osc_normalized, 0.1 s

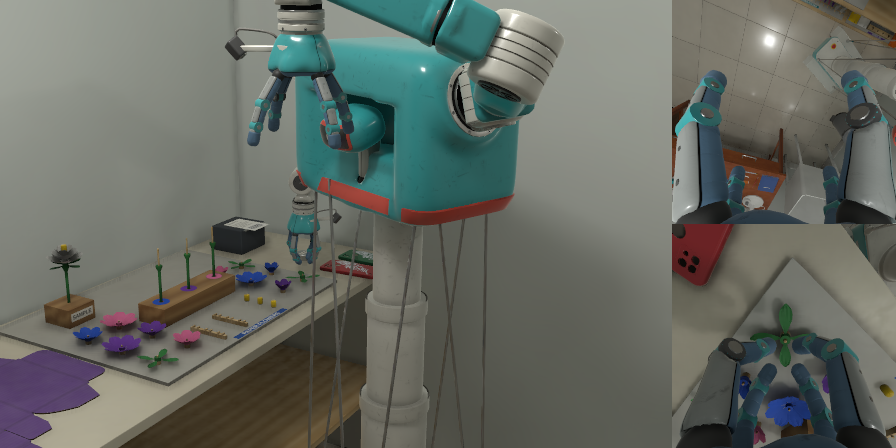R -120 -534 874, -1 -2 -100, 94 35 -1, 26, tips 0 -19 123, 20 0 123, 0 20 123, -20 0 123. L 424 313 1393, 0 0 -100, 0 -100 0, 126, tips 0 73 123, 73 0 123, 0 -73 123, -73 0 123. Base. Camera 1009 1225 1590, -55 -78 -29, -82 57 0

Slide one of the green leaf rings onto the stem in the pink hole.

[0.002, 0.001, -0.062, 0.000, 0.000, 0.000, 0.59, 0.000, 0.000, 0.000, 0.000, 0.000, 0.000, 0.000, 0.000, 0.000, 0.000, 0.000, 0.000, 0.000, 0.000, 0.000, 0.000, 0.000, 0.000, -1.00, 0.000, 0.000, 0.000, 0.000, 0.000, 0.000, 0.000, 0.000, 0.000, 0.000, 0.000, 0.000, 0.000, 0.000, 0.000]
